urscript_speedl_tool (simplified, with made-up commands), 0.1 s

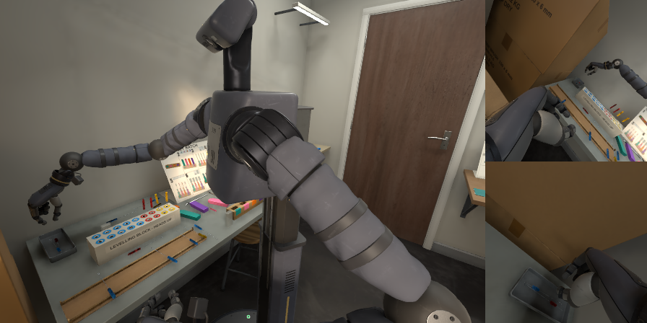R -690 460 689, -11 99 9, -63 0 -77, 7, tips 15 31 125, 16 62 125, 7 44 74, -10 40 66, -21 40 59. L -173 453 378, -18 24 95, 98 -5 20, 6, tips 15 -32 125, 15 -62 125, 7 -44 74, -10 -40 66, -21 -39 59. Base. Camera 603, 0 32 95, 100 -1 0

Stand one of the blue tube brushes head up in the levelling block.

right: speedl(in_tool([0.000, 0.000, 0.000, 0.00, 0.00, 0.00]), a=5)
right: rq_move(238)
right: set_thumb([0.000, 0.000, 0.000])
right: set_index([0.000, 0.000, 0.000])
right: set_middle([0.000, 0.000, 0.000])
right: set_ring([0.000, 0.000, 0.000])
right: set_little([0.000, 0.000, 0.000])
left: speedl(in_tool([0.000, 0.000, 0.000, 0.00, 0.00, 0.00]), a=5)
left: rq_move(237)
left: set_thumb([0.000, 0.000, 0.000])
left: set_index([0.000, 0.000, 0.000])
left: set_middle([0.000, 0.000, 0.000])
left: set_ring([0.000, 0.000, 0.000])
left: set_little([0.000, 0.000, 0.000])
set_base([-0.152, 0.000, 0.00])
